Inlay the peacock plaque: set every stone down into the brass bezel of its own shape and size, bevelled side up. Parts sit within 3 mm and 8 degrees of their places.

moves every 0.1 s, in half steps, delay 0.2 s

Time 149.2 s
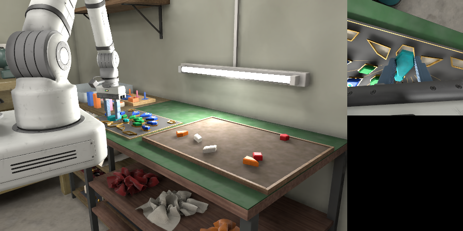C516 R436582529500600500411500546036e430439489

hold
hold
R500508500
R500518500
R500524500
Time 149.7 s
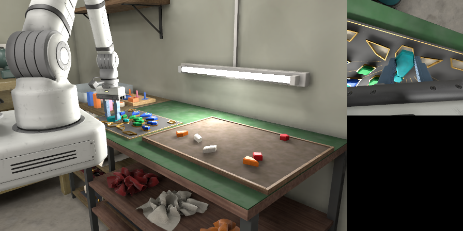C516 R436582529500600500411500546036e430440490

R500520500
R500516500
R500514500
R500510500
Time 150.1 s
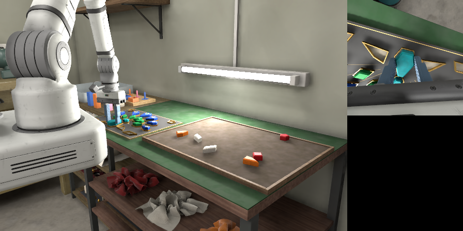C516 R436586529500600500411500546036e431442492

hold
hold
R500502500500498500510
R500502500500498500509
hold
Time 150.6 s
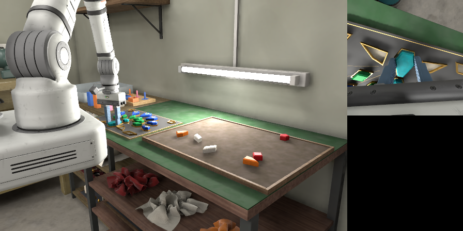C516 R436588530500600500411500546036e431444493

hold
R500492500
R500480500
R511464492500504500500
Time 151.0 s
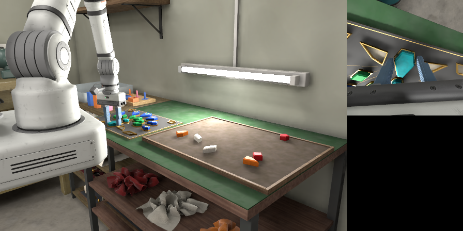C516 R436588530500600500411500545045e431444494

R528452481500512500500
R556452466500520500500
R581464451500526500500
R597480440500528500493
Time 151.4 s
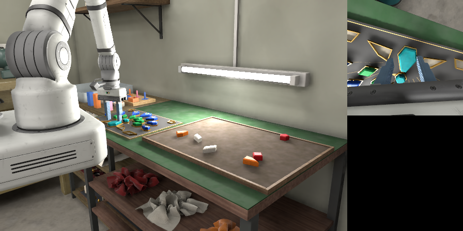C516 R438582528500600500412500548045e432439489

R604492435500530500500
R604498435500530500500
R604498435499530498500
R605498434499530498500
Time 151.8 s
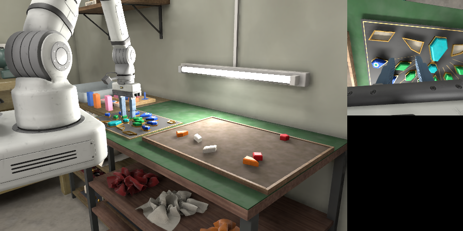C516 R456577517499600500423499564038e443434480

R605500434499530498500
R605502434499530498500
R604502435499530498500
R597502440500530500500
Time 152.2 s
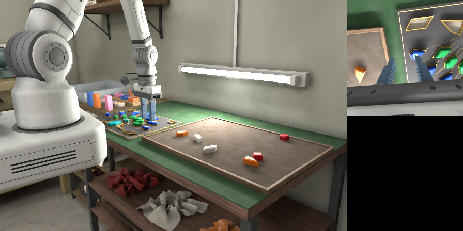C516 R476577504499600500438500578038e456433473

R586506448500530500500
R565512460499526498500
R539518475499520498500
R518516487499512498500
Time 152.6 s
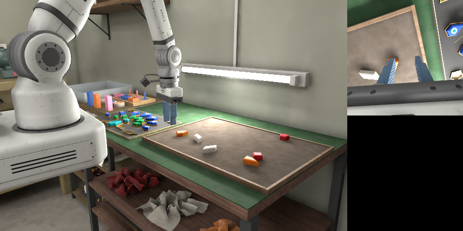C516 R495577492499600500455499589038e467435465

hold
R502502499500502500500
hold
hold
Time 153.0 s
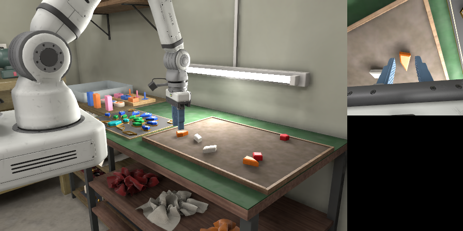C516 R501580489500600500465500593038e472437464

R501514502
R500528500
R500534500
R500526500
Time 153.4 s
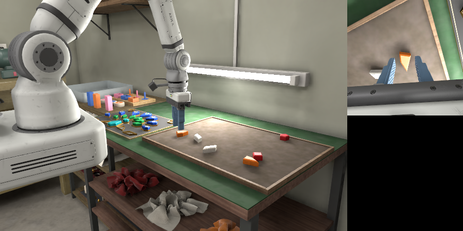C516 R501581489499600500465500594038e472437464

hold
R500504500
hold
R500500500500500500475
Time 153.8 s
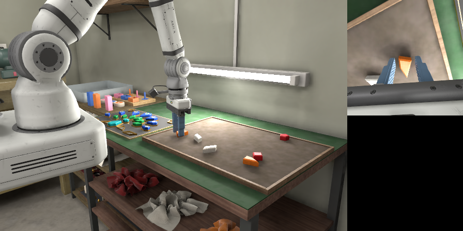C516 R501586489499600500465500594038e475441467

hold
hold
hold
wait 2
R500496500
